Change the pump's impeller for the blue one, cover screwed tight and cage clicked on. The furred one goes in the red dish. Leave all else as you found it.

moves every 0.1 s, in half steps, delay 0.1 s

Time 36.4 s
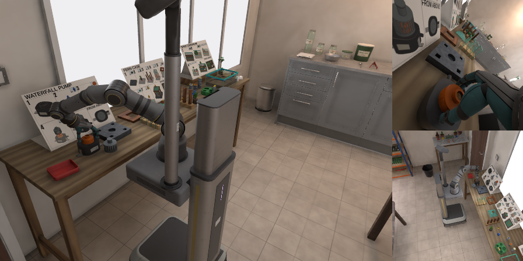C529 R377674521500600500577500563066t513500605i518579606m503579605e430599488

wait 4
R501498503
hold
hold
R501498503502498501500t500505500i500496500m500495500
R501498503502496501500t500510500i500490500m500490500
R501498503502494501500t500511500i500489500m500488500
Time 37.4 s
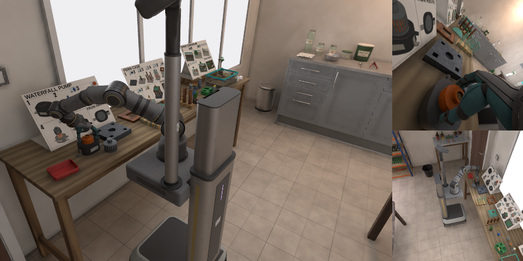C529 R377674521500600500578500562064t513501605i518578606m503578605e430599488

R501498503500490500500t500502500i500499500m500500499
R501498503500472500500t500514499i500496500m500499499
R501498503500448500500t501529496i499486499m501495499
R502498501500414500500t502538491i499479496m501490498
R503498502500388500500m500490498
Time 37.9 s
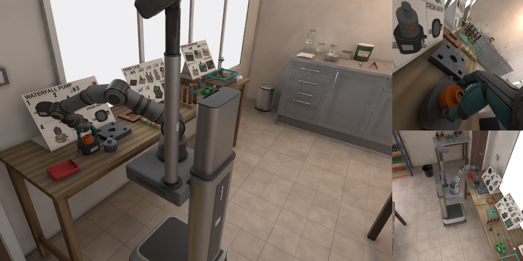C529 R376674521499600500563500578050t514508605i518570606m503571605e434593486

R503498502500372500500t502539488i500476494m500486497
R503498502501368498500i500476495
R503498502501366498500i499477495
R503498502500366500500t501537490i499479496m501489498
R503498502500368500500t500533493i499482497m501490499
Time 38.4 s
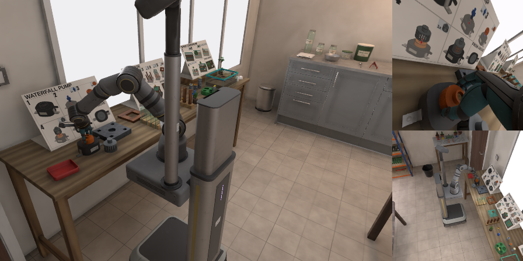C529 R376674520500600500481500598049t514507605i518568605m503569605e447580485

R503498502500372500500t499529495i500485498m501492499
R505498503500394500500t498525496i499487498m500493499
R504498505499420502500t498522497i499489499
R504500505500440500500t498520497i499489499m500493499
R502500504500446500500t498524496i499486498m500492499
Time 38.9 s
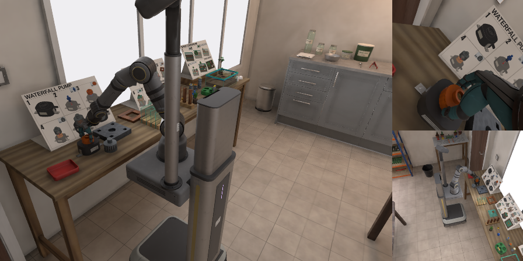C529 R376674520500600500412500547050t515508605i518570605m503570605e457574496

R502502504500446500500t498530494i499482497m500490498
R502502504498444499500t499534492i499479496m500488498e530520614
R501500506497440501500i499478496
R501500506497438501500e537548628
R501498506497434501500t499533492i500479496
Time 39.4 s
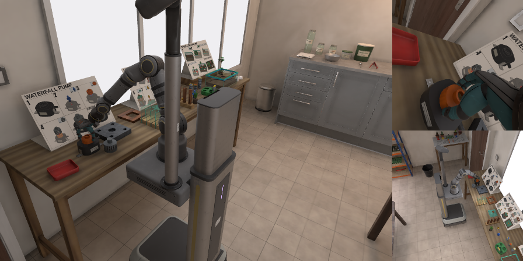C529 R377674519501600500400501506049t514508604i518569605m503570605e462576517

R501500506498416499500e532594636
R501498506497394501500t499531493i500481497
R500496507497376501500t500530494i499482497m501489498
R500498507498370503500t500528494i499483497
R500498507499368502500t500527495i499484498m501490498
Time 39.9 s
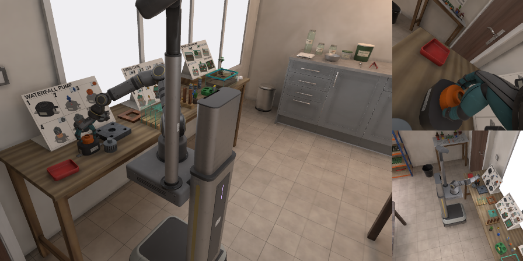C529 R377674519501600500419501441049t513508605i519569605m503570605e468598546

R501498506497368501500
R500498504498370499500t499526495i499485498
R500498504498378499500
R501498503500400500500t500527494i499483497
R499498502500426500500t500529494i498482497m500488498
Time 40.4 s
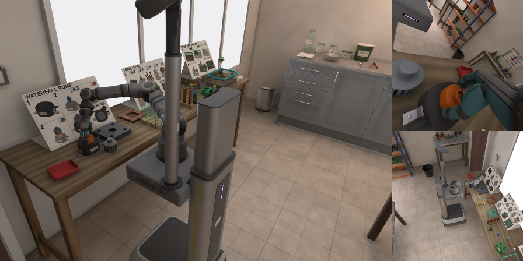C529 R378673520500600500506500400049t513508604i519570605m504571605e450618546

R499498502500456500500
hold
R500498500
hold
hold
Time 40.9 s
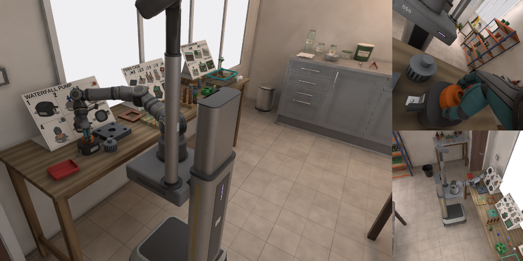C529 R378673520500600500539500408049t513508604i518570605m504570605e442621540

R500498500500502500500t500525496i500485498m500490498
R500498500500504500500t500511499i500494499m500496499
R500498500500506500500t500499500i500501500m500501500
R500498500500510500500t500499500
R500498500500528500500t500499500i499502500m500502500e520500520
R500498500500554500500t500499500i499502500m500502500
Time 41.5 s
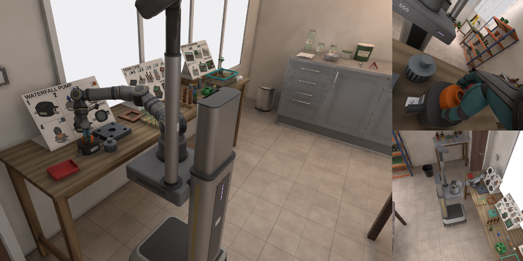C529 R378673520500600500536500407053t513506604i518571605m504572605e443620540

R499500502500586500500t500496500i500504500m500504500
R500498500500612500500t500492500i500508500m500507500
R500498500500626500500t500494500
R500498500499632502500t500497500i500503500m500503500
R500498500499632502500t500501500e584402491
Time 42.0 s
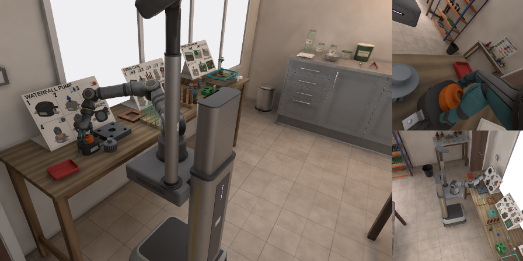C529 R377673520501600501472501404067t513499605i518579605m504579605e458614549

R500500500499634502500
R501502498499632502500
R500504500499628502500
R501500503499606502500
R497494505500582504500
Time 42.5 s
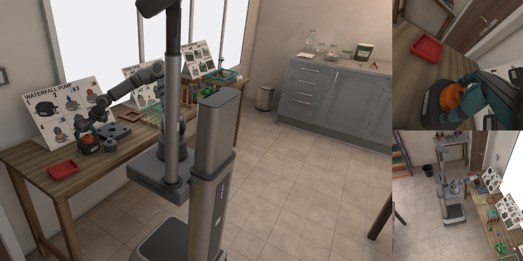C529 R377674520502600500404502473067t513500605i518579605m504579605e467586535

R498492506501562503500e472454373
R498492503502556501500e473472386
R498494503502554501500e476484392
R496492502502556501500
R498492503502560501500e481498414
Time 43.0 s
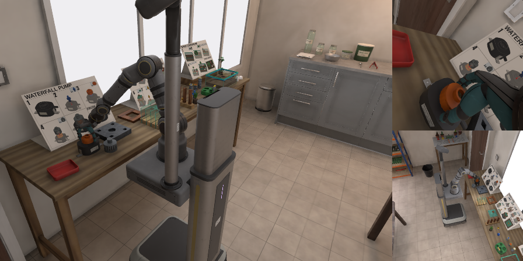C529 R377674520501600499404501526067t513500605i518579605m504579605e460574506

R498492503502562501500e485502434
R498494506504564500500e483506452
R497498505503582499500
R498498503503604499500
R498498503502624501500
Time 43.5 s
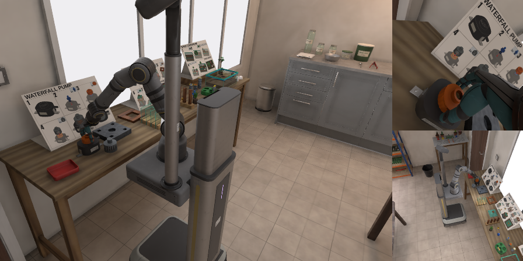C529 R377673521500600499428501569067t513500605i518579605m504579605e455575492

R501498503503630499500
R503500502501632498500
R504502500501632498500
R503502499499628497500
R503500499498622499500
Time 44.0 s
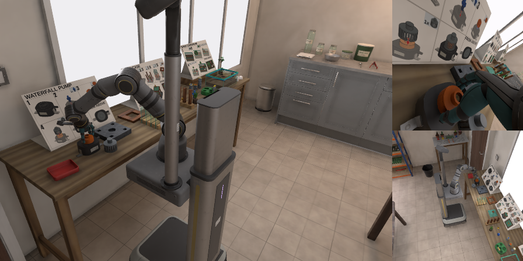C529 R377673521499600500518500598067t513500605i518579605m504579605e442585485

R503500499498598499500
R502500501500572500500
R502500501498540499500
R502500501498518499500
hold
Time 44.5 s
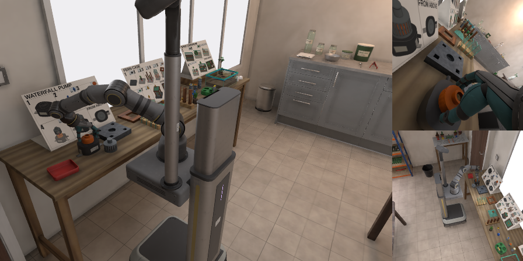C529 R377673521499600501578500563067t513500605i518579605m504579605e430598488

hold
R501498503500500500500
Rt500501500i500498500m500498500
R499500502500498500500t500507500i500493500m500492500
R499500502500496500500t500512500i500488500m500488500
R500500500500494500500t500512500i500489500m500489500
R502500501500492500500t500505500i500498500m500501500
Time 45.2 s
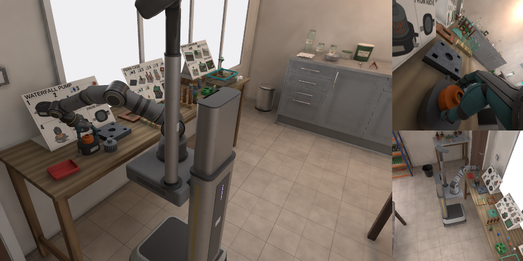C529 R377673521500600500578500563052t513506605i518570605m504571605e430598488

R502500501500476500500t500519498i499492499m500498499
R501500503498454499500t501533494i499483498m500493499
R501498503500420500500t502537491i499479496m500490498
R501498503500392500500t502539488i500474494m500485497
R501498503500374500500
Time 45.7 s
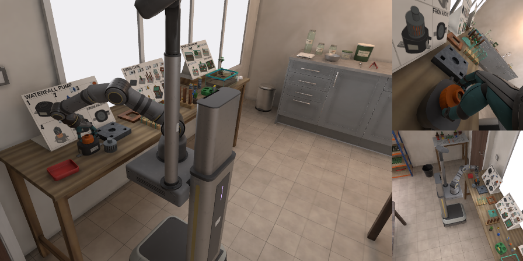C529 R376674521500600500559500580049t514508605i517569605m503570605e434594486

R501498503500368500500
R502498501500368500500t502537490i499478495m501488497
R502498501500366500500t501534492i499482496m501490498
R502498501500366500500t500529495i499485498m501492499
R503498502500368500500t500524496i499488498m500494499
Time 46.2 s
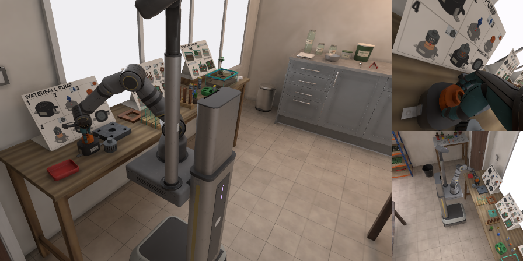C529 R376673520500600500465500594049t514507604i518568605m503569605e449579487

R503498502500388500500t499521497i499490499m500495499
R503500502500414500500t499519498i499491499
R502500504500436500500t498521497i499488499m500493499
R502500504500444500500t499527496i500484498m500491499
R502502504498446499500t500532493i500480497m500489498
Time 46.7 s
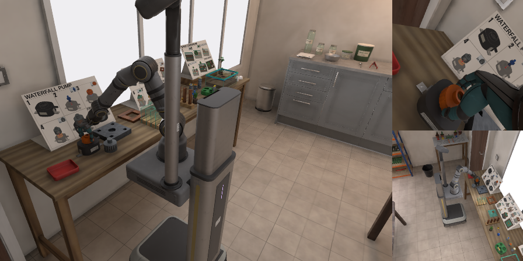C529 R376673520500600500409500541050t514507604i518569605m503570605e458574498

R502502504498442499500t500534492i499479496m501488498e527518610
R502500504497440501500i499478496
R501500503497438501500
R501500503497436501500t499532493i499479497e533556623
R501500503498418499500t500531493i499480497m500489498
